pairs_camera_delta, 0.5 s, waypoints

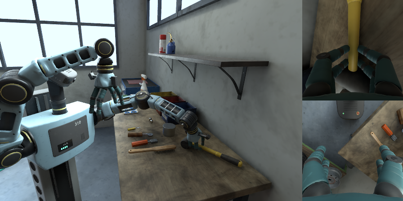R -173 21 640, -2 95 31, 50 -26 82, 112, tips 19 -66 131, 19 66 131, -19 66 131, -19 -66 131. L 270 254 911, 40 73 56, -56 68 -48, 14, tips 19 17 130, 19 -13 131, -19 -15 131, -19 16 131. Camera 556, 1 -95 -31

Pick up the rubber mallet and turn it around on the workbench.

R: position x=-1 y=+0 z=+0 rotation rx=+0.0 ry=+0.1 rz=-0.1 | L: position x=-48 y=-94 z=-18 rotation rx=-7.7 ry=-17.9 rz=+0.3 grip=-14 thumb thumb_x=+0 thumb_y=-28 thumb_z=-15 index index_x=+0 index_y=+40 index_z=-31 middle middle_x=+0 middle_y=+42 middle_z=-31 ring ring_x=+0 ring_y=-42 ring_z=-31
